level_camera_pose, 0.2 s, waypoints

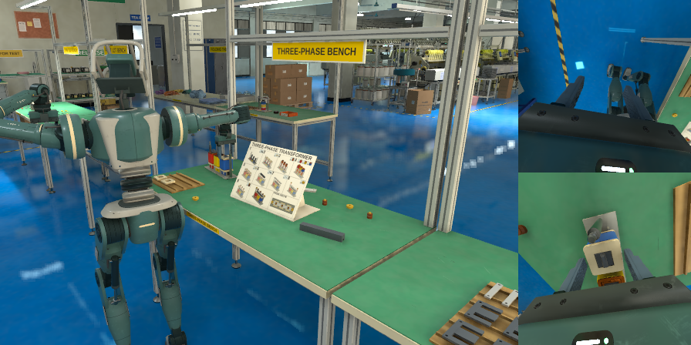R -190 585 2158, 0 100 0, -84 0 -54, 68. L -953 382 1728, 0 100 0, 86 0 51, 71. Base. Camera 1506, 0 30 95, 100 0 0
R452646790500600500416500446068 L262595682500600500586500551071 B500500500

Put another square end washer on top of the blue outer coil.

R452646790500600500416500446071
